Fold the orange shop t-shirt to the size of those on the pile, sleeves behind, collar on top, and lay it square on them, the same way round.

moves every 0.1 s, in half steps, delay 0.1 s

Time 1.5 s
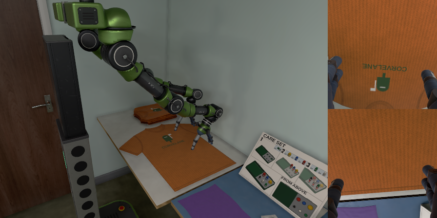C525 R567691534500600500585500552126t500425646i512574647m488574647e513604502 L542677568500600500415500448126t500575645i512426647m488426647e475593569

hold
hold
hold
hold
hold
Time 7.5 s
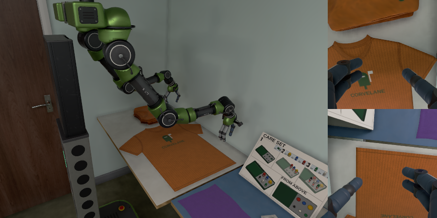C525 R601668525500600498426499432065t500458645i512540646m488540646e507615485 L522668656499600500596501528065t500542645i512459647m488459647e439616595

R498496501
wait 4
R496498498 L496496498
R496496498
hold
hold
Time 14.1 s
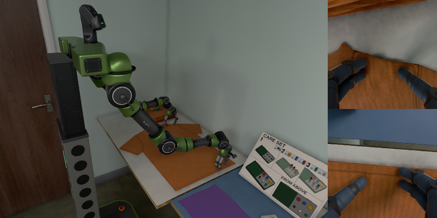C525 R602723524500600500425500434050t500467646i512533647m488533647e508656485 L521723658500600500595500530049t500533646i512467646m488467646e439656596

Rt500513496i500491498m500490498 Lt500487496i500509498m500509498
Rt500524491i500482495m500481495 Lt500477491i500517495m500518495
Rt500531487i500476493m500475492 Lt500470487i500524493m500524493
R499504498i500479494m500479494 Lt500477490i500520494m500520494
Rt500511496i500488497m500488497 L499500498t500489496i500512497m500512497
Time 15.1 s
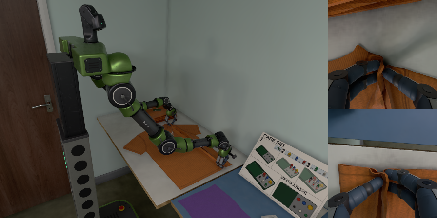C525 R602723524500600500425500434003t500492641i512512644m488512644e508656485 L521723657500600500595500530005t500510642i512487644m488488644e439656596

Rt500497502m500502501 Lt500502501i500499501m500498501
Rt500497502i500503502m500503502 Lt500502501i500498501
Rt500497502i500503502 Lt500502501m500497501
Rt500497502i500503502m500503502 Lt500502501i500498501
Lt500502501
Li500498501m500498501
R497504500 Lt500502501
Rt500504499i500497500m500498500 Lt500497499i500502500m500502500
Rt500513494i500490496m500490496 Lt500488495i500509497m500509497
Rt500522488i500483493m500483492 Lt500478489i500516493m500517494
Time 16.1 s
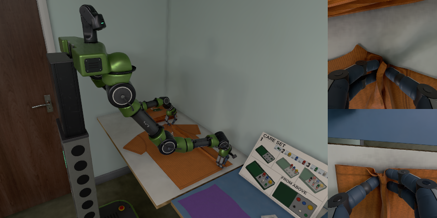C525 R603723524500600500425500434010t500487644i512514645m488513646e508656485 L521723658500600500595500530010t500514644i512486645m488486645e439656596

Rt500523486i500481491m500481491 Lt500477487i500518492m500518492
Rt500520489i500483493 Li500518492m500517492
Lm500517493
Ri500485493m500484493
hold
Rt500519489i500484493
Rm500483492
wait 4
R496486498 L496488498502500499500
R495472496 L495472496
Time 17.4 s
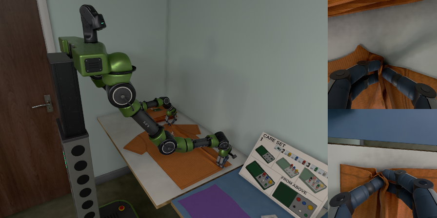C525 R602723524500600500425500434000t500494641i512508644m488509644e508656485 L521723657500600500595500530001t500508642i512490644m488490644e439656596

R495454496500500497500 L494454495500500497500
R492442496t500519489 L492440496502500496500
R491434494502500496500 L492434496502500496500
R491432494 L489432495
R493432493 L492432496500500497500
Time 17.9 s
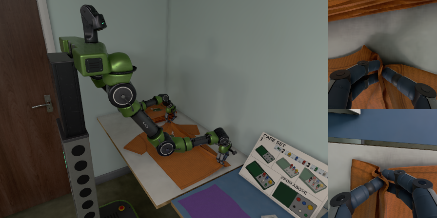C525 R601715524501600500425501434000t500494641i512507644m488509644e505658484 L520715657502600501595498530001t500508642i512490644m488490644e437659594

R492434496502500499500 L492432496500500497500
R492432496503500498500 L492434496502500496500
R492434496 L492434496
R492440496502500496500 L492440496
R494448495 L492450496502500499500
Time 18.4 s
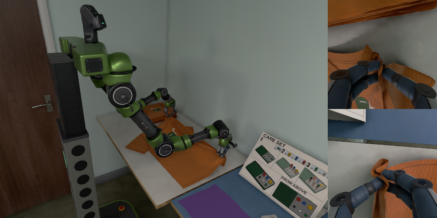C525 R600701523503600502425504434000t500494641i512507644m488509644e504659483 L519701656504600502595496530001t500508642i512490644m488490644e435660593

R495466496 L496466498
hold
hold
hold
hold
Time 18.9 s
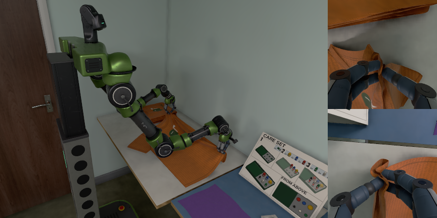C525 R600694523504600502425505434000t500494641i512507644m488509644e504659483 L519694656504600503595495530001t500508642i512490644m488490644e436659593

hold
hold
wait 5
R496488498 L493490497
R493478497502500499500 L490480497500500497500
R489466495 L488466497
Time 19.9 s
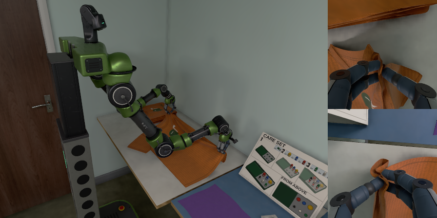C525 R600694523504600502425505434000t500494641i512507644m488509644e504659483 L518694656504600503595495530001t500508642i512490644m488490644e435659593

R488458494502500496500 L488458497502500496500
R487450492502500496500 L486448495502500496500
R487442492504500495500 L486442495504500495500
R487434492504500495500 L486434495504500495500
R487428492504500495500 L485428496504500495500
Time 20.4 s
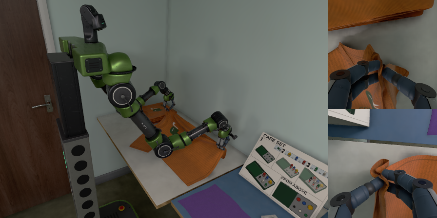C525 R598687522506600504425507434000t500494641i512507644m488509644e503660482 L517687655507600504595492530001t500508642i512490644m488490644e434660593

R488424494504500492500 L485424496504500492500
R489422495504500492500 L488422497504500492500
R490422497504500492500 L490422497504500492500
R492422496505500494500 L492422499504500492500
R495424496505500494500 L492424499504500492500
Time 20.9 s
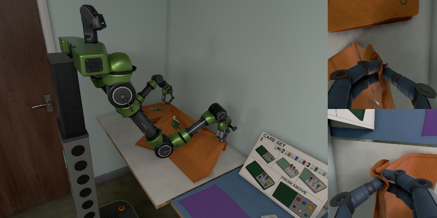C525 R596670521512599507426514434000t500494641i512507644m488509644e504659482 L514670654512599508595486529001t500508642i512490644m488490644e435660594

R495424496504500492500 L493424500504500492500
R493424497504500492500 L494424499504500492500
R494424499504500492500 L494424499504500492500
R497424500506500491500 L494426499504500492500t500479488
R497424500506500491500 L496424501506500491500
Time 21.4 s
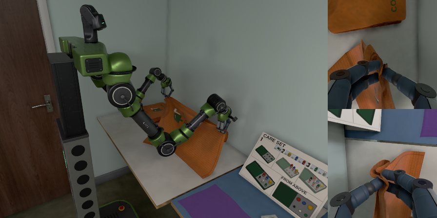C525 R595656521517598510427519435000t500495641i512507644m488509644e507657483 L513656655517598510594480529001t500508642i512490644m488490644e437657597

R500424500506500491500 L498424504506500491500
R501422502506500491500 L501422504506500491500
R505422504506500491500 L505420506506500491500
R510420507507500490500 L509422509507500490500
R514420509507500490500 L514420509507500490500
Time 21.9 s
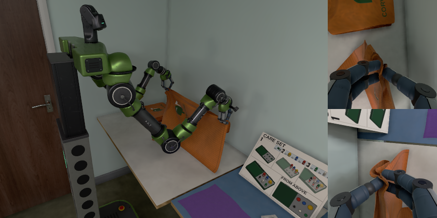C525 R596639521524596514428527436000t500495641i512507644m488509644e513653484 L514639655524596515592473528001t500508642i512490644m488490644e441653601

R517420510506500488500 L517420510506500488500
R520422510506500488500 L521422512506500488500
R522424514506500488500 L522424514506500488500
R523426515507500490500 L523426515506500488500
R526428516507500490500 L524428517506500488500
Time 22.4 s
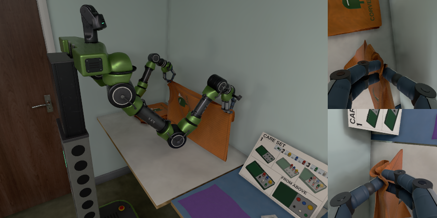C525 R600623524531593519431536437000t500495641i512507644m488509644e520646487 L518623658532593519590464526001t500508642i512490644m488490644e447646607

R527432517506500488500 L527432517507500490500
R528438519506500488500 L528436519509500489500
R530442518506500488500 L530442518507500490500
R531446519507500490500 L531448519506500488500
R534450520507500490500 L535450521506500488500
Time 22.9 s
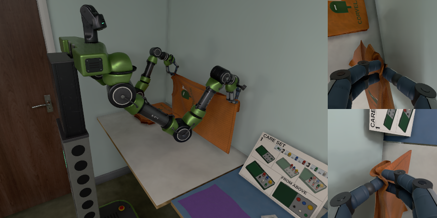C525 R606609528538589523434544439000t500495641i512507644m488509644e527638489 L525609662538589524587456524001t500508642i512490644m488491644e452638611

R538452522507500490500 L538452525506500488500
R543456526506500488500 L543456526507500490500
R548458529506500488500 L547456528507500490500
R552460531506500488500 L552460531507500490500
R553462533507500490500 L555462535506500488500
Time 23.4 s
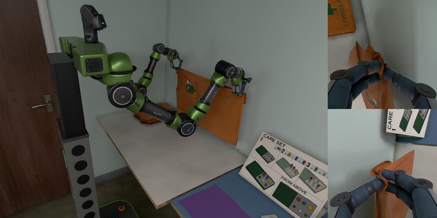C525 R615600533545585527437551441000t500495641i512507644m488508644e531631492 L534600667545585527583449522001t500508642i512490644m488491644e456631614

R553466533506500491500 L555466535505500489500
R553470533506500491500 L551470533506500491500
R548474529504500492500 L545476529504500492500
R542478527504500492500 L540480525505500494500
R532484521 L532484521504498495500
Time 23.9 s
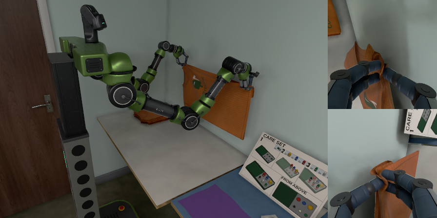C525 R627593541550581530441557443000t500495641i512507644m488508644e535623495 L545593675550581530580443520001t500508642i512490644m488491644e461623617

R526488516504500495500 L527486517504498495500
R516492508
hold
R500496500 L500496500
hold
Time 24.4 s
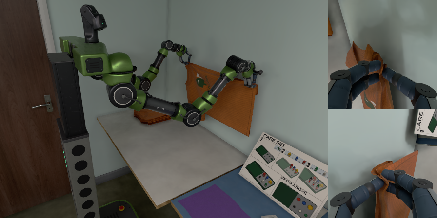C525 R633591544552579532442560444000t500495641i512507644m488508644e537619496 L551591678552579532578441519001t500508642i512490644m488491644e463619617

hold
hold
hold
hold
hold
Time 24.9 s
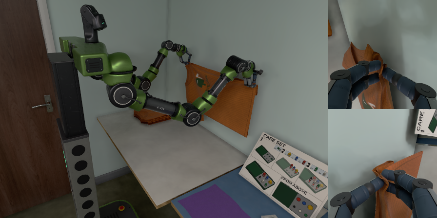C525 R633591544552579532443560444000t500495641i512507644m488508644e537619496 L551591678552579532578440519001t500508642i512490644m488491644e463619617

hold
hold
hold
hold
hold
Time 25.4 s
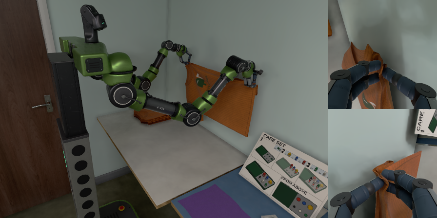C525 R633591544552579532443560444000t500495641i512507644m488508644e537619496 L551591678552579532578440519001t500508642i512490644m488491644e463619617

hold
hold
hold
hold
hold
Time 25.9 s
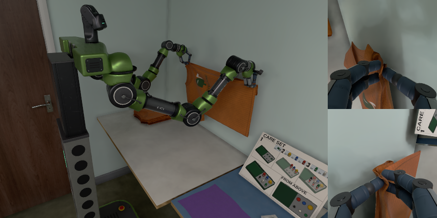C525 R633591544552579532443560444000t500495641i512507644m488508644e537619496 L551591678552579532578440519001t500508642i512490644m488491644e463619617

hold
hold
hold
hold
R505506504 L505506504
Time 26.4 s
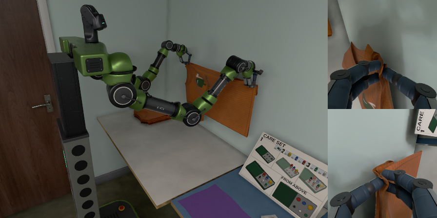C525 R633591544552579532443560444000t500495641i512507644m488508644e537619496 L551591678552579532578440519001t500508642i512490644m488491644e463619617

R513516508 L513516508
R518532512498500501500 L518532512498500501500
R517542510 L517542510
R504552502498500504500 L502552503498500504500
R486554491496500505500 L484554492498500504500
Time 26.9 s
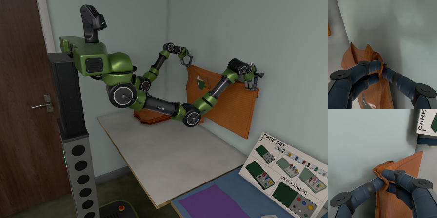C525 R636596546552580531442559444000t500495641i512507644m488509644e537619496 L554596680552580532578441520001t500508642i512490644m488491644e463620617

R469554481496500505500 L467554482496500505500
R457552474496500505500 L458552476496500505500
R453548472496500505500 L453548472496500505500
R452544471496500505500 L452544471495500506500
R451542469497500507500 L451542469496500505500
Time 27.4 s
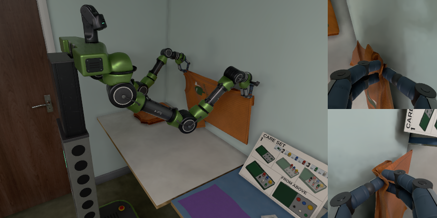C525 R630608542548583529440556442000t500495641i512507644m488509644e532628494 L548608676549582530581445521001t500508642i512490644m488491644e459629614

R449538467497500507500 L448538469497500507500
R447536467497500507500 L445536468497500507500
R444534467496500505500 L444534467496500505500
R443534465496500505500 L443534465496500505500
R443534465496500505500 L443534465496500505500
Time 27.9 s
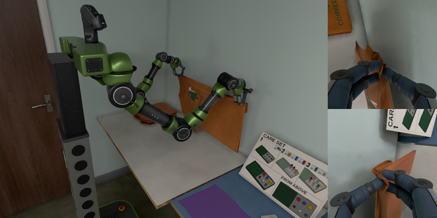C525 R620616536545585528438552442000t500495641i512507644m488509644e526638491 L538616670545584528583448522001t500508642i512490644m488491644e453639610

R443534465495500506500 L441534466495500506500
R443534465496500508500 L443534465495500506500
R443534465 L444534467496500505500
R443534465497500507500 L444536467497500507500
R445536465496500505500 L444536467496500508500
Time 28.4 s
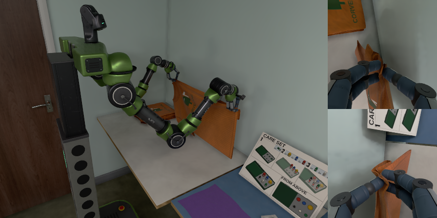C525 R608624528542587525436548440000t500495641i512507644m488509644e519647487 L526624663542587526585452524001t500508642i512490644m488491644e446647605

R447538467495500506500 L447538467496500508500
R448540469496500508500 L448538469495500506500
R448540469496500508500 L448540469495500506500
R448540469496500508500 L448540469495500506500
R448540469496500508500 L448540469496500508500
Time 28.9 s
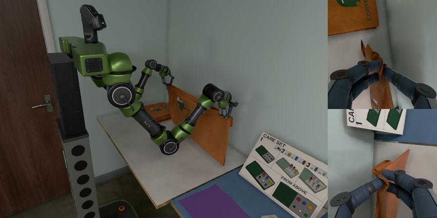C525 R597633522537590523434543439000t500495641i512507644m488509644e511655483 L515632656538590523587457525001t500508642i512490644m488491644e439655600

R449540467496500508500 L448540469496500508500
R449540467496500508500t500519489 L448540469496500508500
R449540467494500509500 L448542469496500508500m500517492
R448540469494500509500 L448542469496500508500
R448542469494500509500m500483492 L448542469494500509500
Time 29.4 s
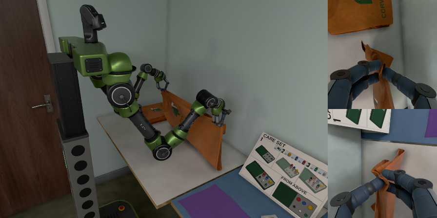C525 R586641515532593520431537438000t500495641i512507644m488509644e502661479 L504641649533592520589463526001t500508642i512490644m488491644e431661594

R448542469495500506500 L449542470494500509500
R451542469496500508500 L449542470494500509500
R451542469496500508500 L451542469494500509500
R451542469494500509500 L451542469493500507500
R451544469494500509500 L451542469493500507500i500518492
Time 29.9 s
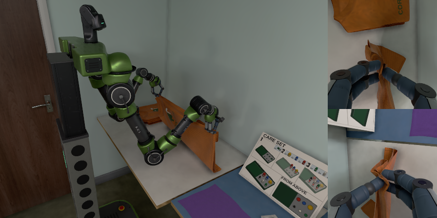C525 R576651509527595517429531436000t500495641i512507644m488509644e492666475 L494651643527595517591469527001t500508642i512490645m488491644e423666587

R452542471494500509500 L452542471496500508500
R456540473494500509500 L454540474496500508500
R462532478 L462534478496500508500
R470524482496500505500 L470526482
R482516488 L482514488
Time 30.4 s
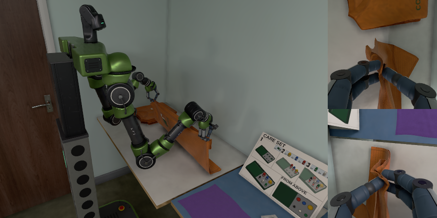C525 R567659503522597513428525435000t500495641i512507644m488509644e482669472 L485659638522597514593475528001t500508642i512490645m488491644e415670580

hold
hold
hold
hold
hold
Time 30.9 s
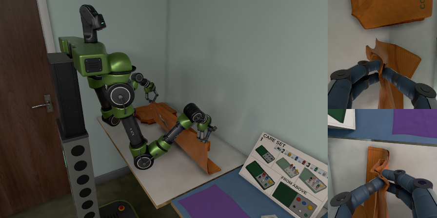C525 R565661502520597512428523435000t500495641i512507644m488509644e480670472 L483661637521597513593476528001t500508642i512490645m488491644e413670578

hold
hold
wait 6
R491506494 L492508496498500501500
R484516492500500503500 L484518492498500504500
R474530484498500504500 L474530484496500505500
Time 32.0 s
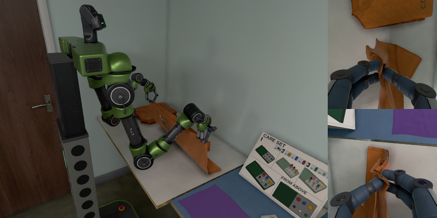C525 R565661502520597512428523435000t500495641i512507644m488509644e479670472 L483661636521597513593476529001t500508642i512490645m488491644e413670578

R468540479496500505500 L466540480496500505500
R464548477495500506500 L462546478496500505500
R461550476496500508500 L461550476497500507500
R461550476496500508500 L461550476496500508500
R461550476496500508500 L462550478496500508500
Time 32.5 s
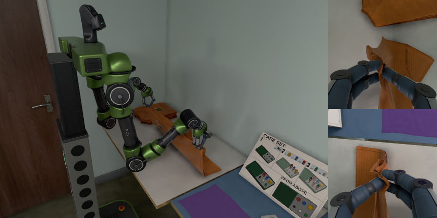C525 R559669499517598510427519435000t500495641i512507644m488509644e470672470 L477669633517598510594481529001t500508642i512490645m488491644e407672571

R464550477495500506500 L462550478495500506500
R464550477495500506500 L462552478495500506500
R464552477495500506500 L461552476495500506500
R461552476497500507500 L461552476497500507500
R461552476497500507500 L464552477497500507500
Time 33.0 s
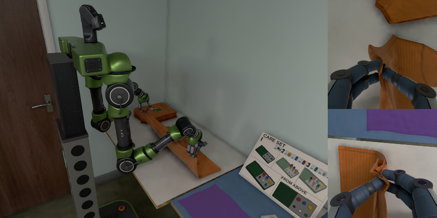C525 R551680494512599507426513434000t500495641i512507644m488509644e459673468 L469680628512599507595486530001t500508642i512490645m488491644e399673562

R462552478496500508500 L464552477496500508500
R464552477495500506500 L464552477496500508500
R464552477495500506500 L464552477496500508500
R464552477495500506500 L462552478496500505500
R465550479497500507500 L463550480496500505500
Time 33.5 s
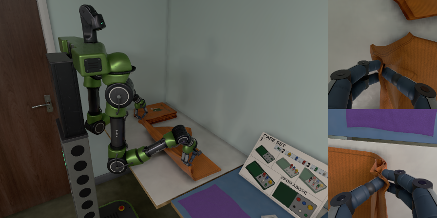C525 R543693489506600503425507434000t500495641i512507644m488509644e448673466 L461693623506600504595493530001t500508642i512490645m488491644e393673553

R469544481496500505500 L469544481496500505500
R475534486498500504500 L477534485
R486520491 L486520491498500504500
hold
R498502497 L496502498
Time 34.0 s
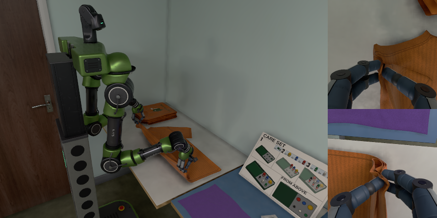C525 R537700486503600502425503434000t500495641i512507644m488509644e441672466 L456700620503600502595496530001t500508642i512490645m488491644e389672547

hold
hold
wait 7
Re506510501 Le501510502
Re510522500 Le504520505
R499496498e513532501 Le507532510
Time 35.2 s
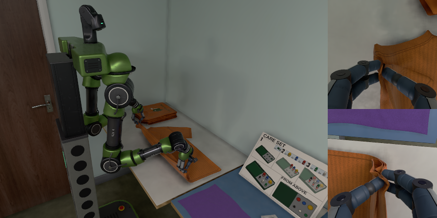C525 R537701486503600502425503434000t500495641i512507644m488509644e441672466 L455701620503600502595497530001t500508642i512490645m488491644e389672547

Re518540502 L500496500e509540513
Re521546502 Le512546516
Re524552502 Le516550518
Re527554503 L497498500e515554521
Re531556502 Le516556523
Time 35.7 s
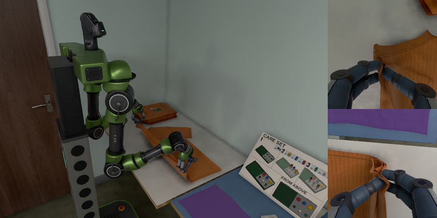C525 R537700485503600502425503434000t500495641i512507644m488509644e444680466 L456700620503600502595497530001t500508642i512490645m488491644e390680550

Re531554502 Le516556523
R497500500e531552502 Le518552524
Re530546503 Le516546523
Re527540503 Le515540521
Re523530501 Le512530516
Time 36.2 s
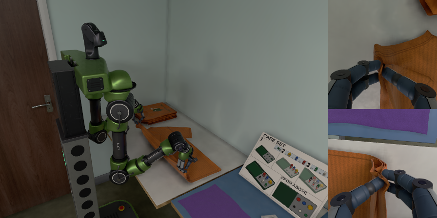C525 R537701486503600502425503434000t500495641i512507644m488509644e450691467 L455700620503600502595497530001t500508642i512490645m488491644e394691554

R499500498 L499500498
hold
hold
hold
hold
hold
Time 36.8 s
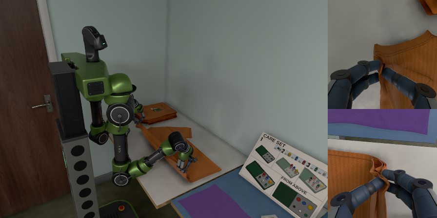C525 R537701486503600502425503434000t500495641i512507644m488509644e452695467 L455700620503600502595497530001t500508642i512490645m488491644e395695557

R492506496498500501500 L492506496
R483512490 L483512490
R474520484498500504500 L474522484498500501500
R469526481 L467528482498500504500
R468532479498500504500 L466532480496500505500
R469534481498500504500 L467534482496500505500
